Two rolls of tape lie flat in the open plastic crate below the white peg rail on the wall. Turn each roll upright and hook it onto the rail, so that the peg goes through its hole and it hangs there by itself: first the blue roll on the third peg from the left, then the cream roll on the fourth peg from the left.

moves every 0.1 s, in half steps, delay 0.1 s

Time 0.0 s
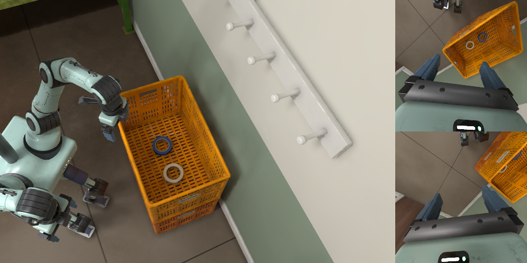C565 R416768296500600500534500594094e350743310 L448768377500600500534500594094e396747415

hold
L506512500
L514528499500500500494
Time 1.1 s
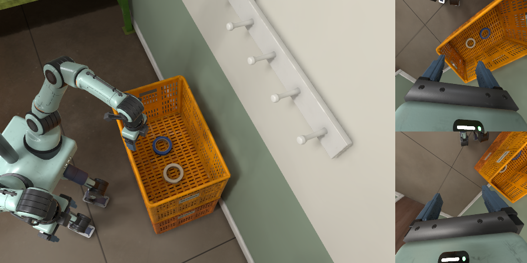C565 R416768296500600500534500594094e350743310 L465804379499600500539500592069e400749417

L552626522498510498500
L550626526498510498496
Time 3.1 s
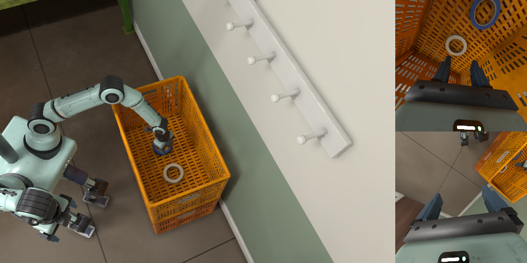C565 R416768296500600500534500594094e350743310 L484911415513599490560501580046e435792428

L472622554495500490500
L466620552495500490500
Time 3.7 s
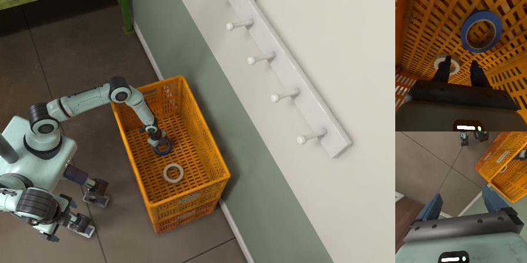C565 R416768296500600500534500594094e350743310 L475942428520597484560500580046e434817444

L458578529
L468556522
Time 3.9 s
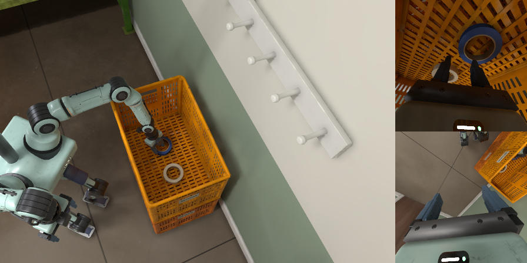C565 R416768296500600500534500594094e350743310 L471950431522596484560500580046e432824448

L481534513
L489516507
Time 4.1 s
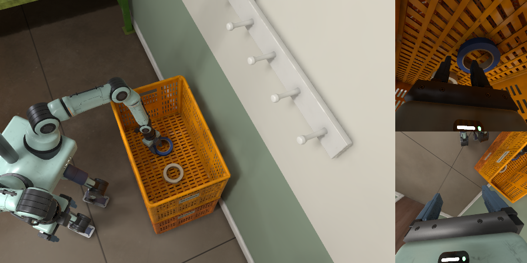C565 R416768296500600500534500594094e350743310 L469954433522596484560500580046e431827449

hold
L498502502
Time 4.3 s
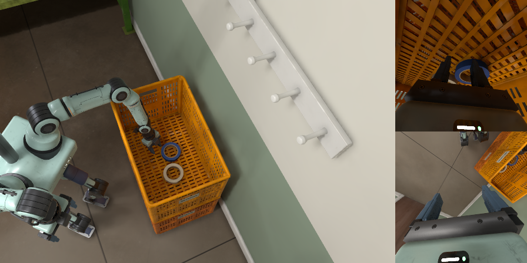C565 R416768296500600500534500594094e350743310 L468954433522596484560500580046e431828450

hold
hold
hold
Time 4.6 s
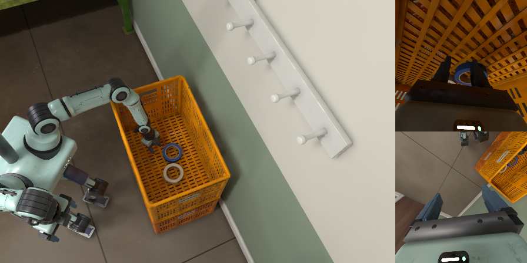C565 R416768296500600500534500594094e350743310 L468955433522596484560500580046e431828450

L517496485
L538492471
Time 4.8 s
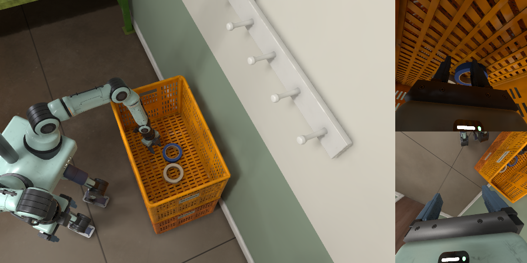C565 R416768296500600500534500594094e350743310 L468955433522596484560500580046e431828449

L566486453
L576486446
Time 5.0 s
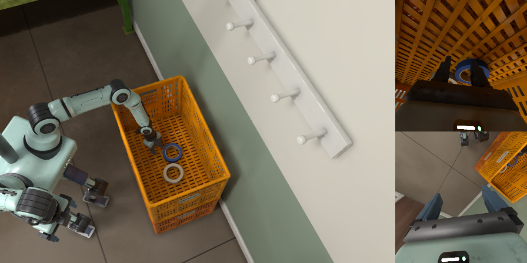C565 R416768296500600500534500594094e350743310 L473954429522596484560500580046e433828446

L566498453
L542510469
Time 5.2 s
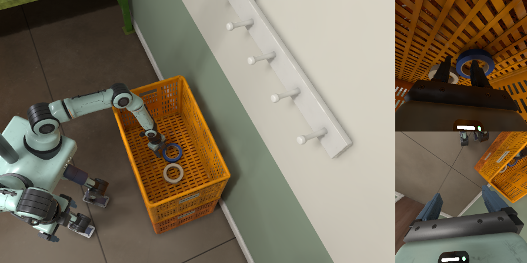C565 R416768296500600500534500594094e350743310 L480953425522596484560500580046e435829441

L519516485
L508512495
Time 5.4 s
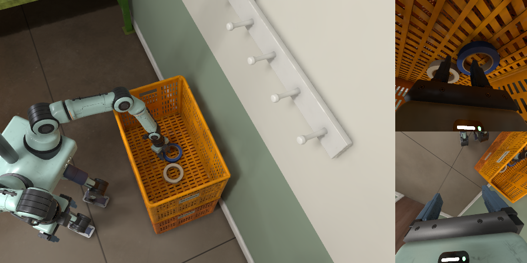C565 R416768296500600500534500594094e350743310 L482954423522596484560500580046e436831439

hold
hold
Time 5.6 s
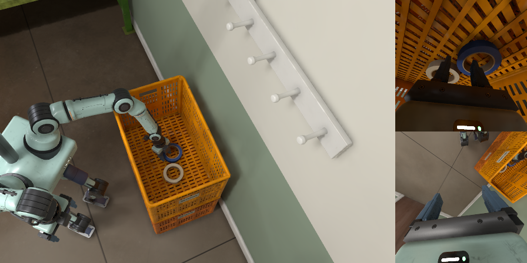C565 R416768296500600500534500594094e350743310 L483955423522596484560500580046e436832439

L500500500
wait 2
L502502500
L502506498
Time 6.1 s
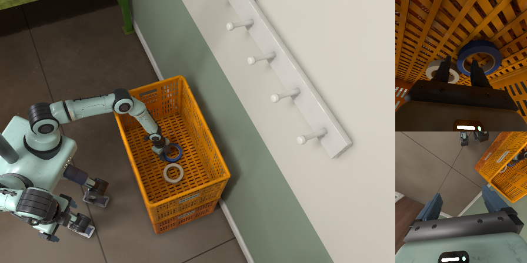C565 R416768296500600500534500594094e350743310 L483955423522596484560500580046e436832439

L502510498
L502514496
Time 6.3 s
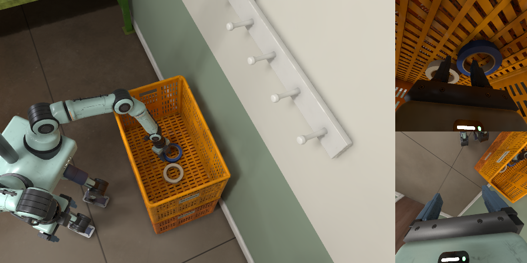C565 R416768296500600500534500594094e350743310 L483956423522596484560500580046e436833438

L504514498
L504514496
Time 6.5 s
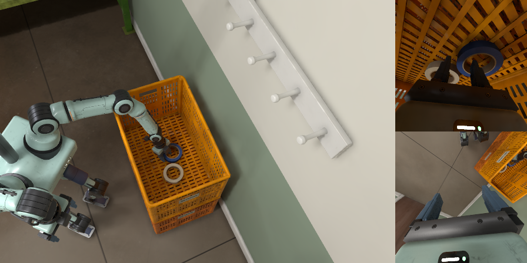C565 R416768296500600500534500594094e350743310 L483957422522596484560500580046e435834438

L504514498
L504514498
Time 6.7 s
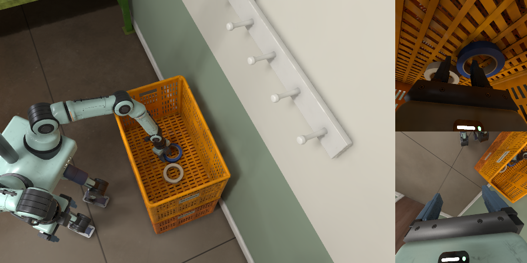C565 R416768296500600500534500594094e350743310 L484958422522596484560500580046e435836438

L502514496
L502514496
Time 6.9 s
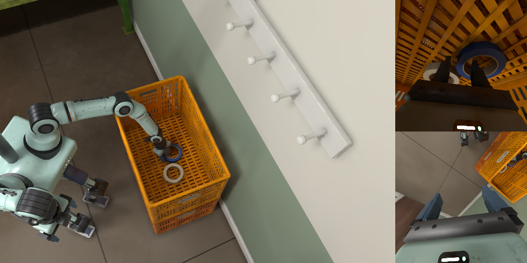C565 R416768296500600500534500594094e350743310 L484959422522596484560500580046e435837437

L502514496498500500500
L504514498
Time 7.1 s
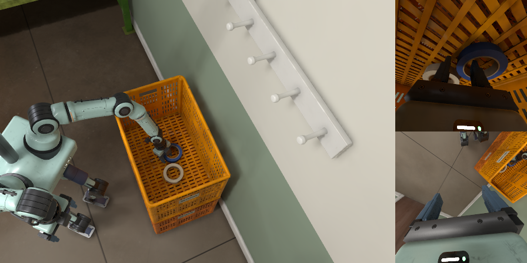C565 R416768296500600500534500594094e350743310 L484960421522596483560500580046e435839437

hold
hold
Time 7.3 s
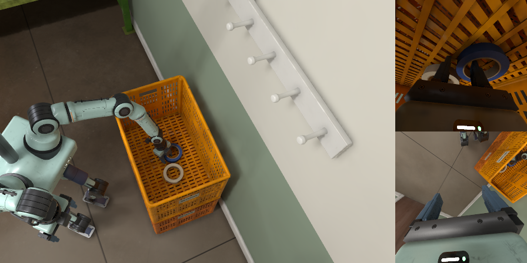C565 R416768296500600500534500594094e350743310 L484962421522596483560501580046e434840437

hold
hold
L500502498502500500460
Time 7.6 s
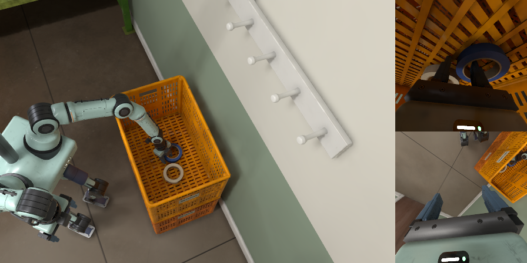C565 R416768296500600500534500594094e350743310 L484962421522596483560500580046e434840437

L500502498502500500460
L500502498502500500461
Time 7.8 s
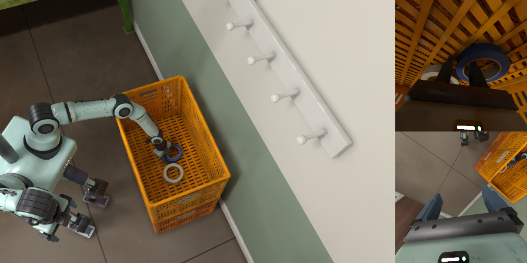C565 R416768296500600500534500594094e350743310 L484962421522596483560500580020e435840437

hold
hold
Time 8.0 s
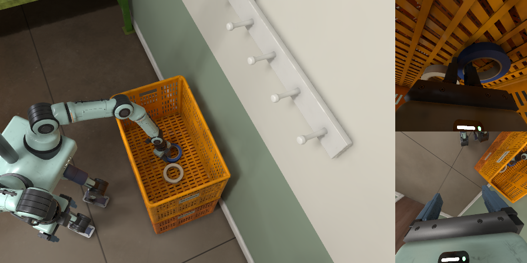C565 R416768296500600500534500594094e350743310 L484962421522596484560500580020e435840436

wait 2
R500496500e500496494 L502496500
R502482500e500486480 L504482500e504484498
R502462498e498470468 L506462498e508462499
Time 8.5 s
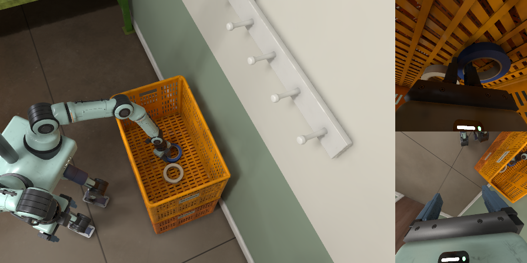C565 R416768296500600500534500594094e350742309 L484962421522596484560500580020e435840436

R502444498e501454466 L508442497e514440501
R502432496e502446470 L508430497e518424501
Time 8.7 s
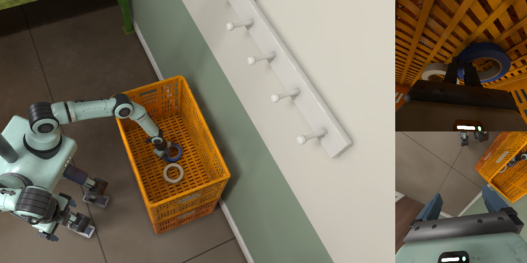C565 R416764296500600500534500594094e350739306 L485958421522596484560500580020e436835436

R502432498e502442472 L508432499e520424504
R502438500e498440472 L504436500e522428504
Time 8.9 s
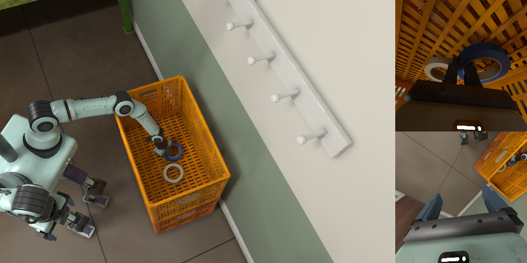C565 R416758296500600500534500594094e351734303 L486952421522596484560500580020e438828437

R500448500e490440467 L500448500e522436504
R500464500e483440465 L492464501e524450504
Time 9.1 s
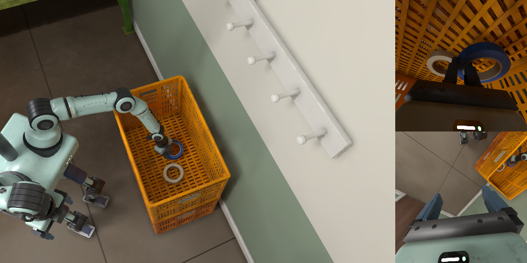C565 R416752296500600500534500594094e351729301 L486946421522596484560500580020e440822437

R498482500e484462471 L486484505e514472503
R498496502 L488498505
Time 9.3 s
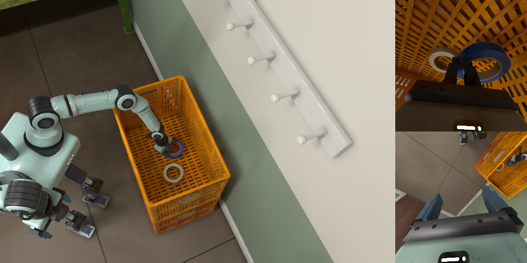C565 R416749296500600500534500594094e349724298 L486943421522596484560500580020e441818437

hold
R492498503 L494500502500500500500
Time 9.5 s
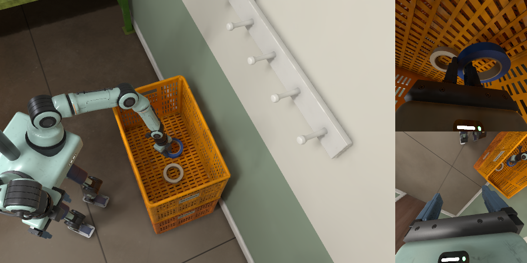C565 R417750295500600500534500594094e348724297 L484944421521596484560500580020e441819438

L504492500
hold
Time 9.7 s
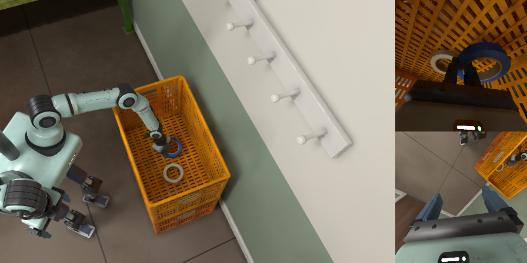C565 R415749296500600500534500594094e349724297 L484943422522596484560500580020e441819438

L504496498
L502480498
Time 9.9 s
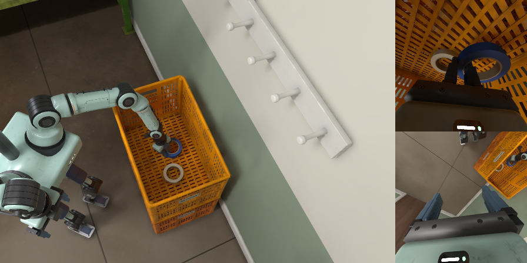C565 R416749296500600500534500594094e349724297 L485943421522596484560500580020e441818438

L504456496500502500500
L511424491502504498500
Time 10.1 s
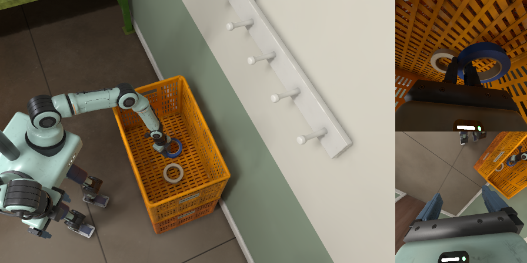C565 R416749296500600500534500594094e349724297 L484942421522596484560500580020e442816438

L515398487502508498500
L517378483502514498500
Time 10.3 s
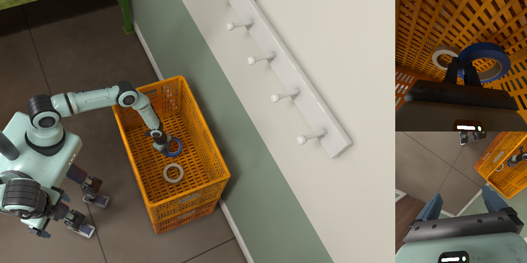C565 R416749296500600500534500594094e349724297 L485935420522596484561499579020e444808437

L517366485504518498500
L517362481504522496500
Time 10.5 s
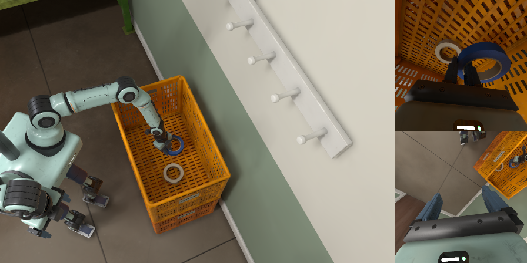C565 R416749296500600500534500594094e349724297 L487925419522596484564498577020e444797437

L519362481504522496500
L519362481504522496500
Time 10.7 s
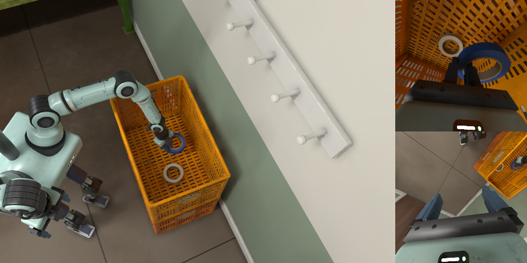C565 R416749296500600500534500594094e349724297 L488913418522596484569496572020e443786436

L520362479504522496500
L519360481506522496500
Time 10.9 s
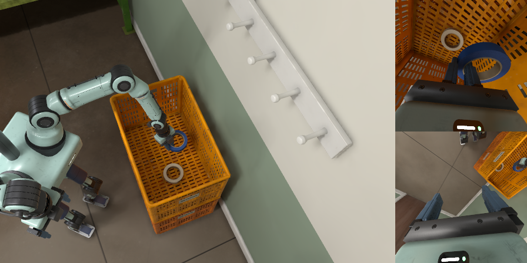C565 R416749296500600500534500594094e349724297 L490901416522596484573495568020e441777435

L520362479506524496500
L522360480506524496500
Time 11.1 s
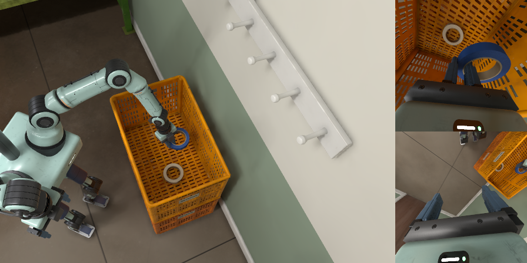C565 R416749296500600500534500594094e349724297 L492886414522596484579492561020e438768435

L520362479504524496500
L519362481504522496500
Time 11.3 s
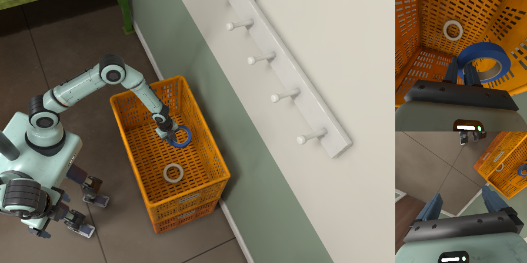C565 R416749296500600500534500594094e349724297 L494874412522596484583490555020e434760434

L519362481504522496500
L521362482504522494500
